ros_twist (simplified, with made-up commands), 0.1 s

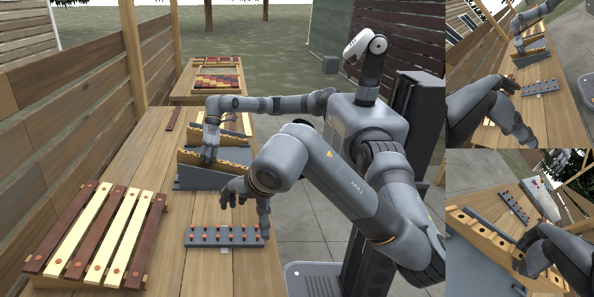R 564 -100 109, 21 1 -98, -5 100 0, 17, tips 17 32 122, 25 64 124, 6 65 124, -14 65 121. L 419 420 264, -1 0 -100, -50 87 0, 96, tips 17 13 122, 29 -106 123, 6 -107 125, -18 -107 121. Base. Camera 444 929 702, 6 -88 -47, -100 -6 -1

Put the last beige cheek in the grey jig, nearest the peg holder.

right_twist: {linear: {x: 0.000, y: 0.000, z: 0.000}, angular: {x: 0.00, y: 0.00, z: 0.00}}
right_gripper: {position: 0.002}
right_thumb: {thumb_x: 0.000, thumb_y: 0.000, thumb_z: 0.000}
right_index: {index_x: 0.000, index_y: 0.000, index_z: 0.000}
right_middle: {middle_x: 0.000, middle_y: 0.000, middle_z: 0.000}
right_ring: {ring_x: 0.000, ring_y: 0.000, ring_z: 0.000}
left_twist: {linear: {x: 0.000, y: 0.000, z: 0.000}, angular: {x: 0.00, y: 0.00, z: 0.00}}
left_gripper: {position: 0.096}
left_thumb: {thumb_x: 0.000, thumb_y: 0.000, thumb_z: 0.000}
left_index: {index_x: 0.000, index_y: 0.000, index_z: 0.000}
left_middle: {middle_x: 0.000, middle_y: 0.000, middle_z: 0.000}
left_ring: {ring_x: 0.000, ring_y: 0.000, ring_z: 0.000}
cmd_vel: {linear: {x: 0.000, y: 0.000}, angular: {z: 0.00}}
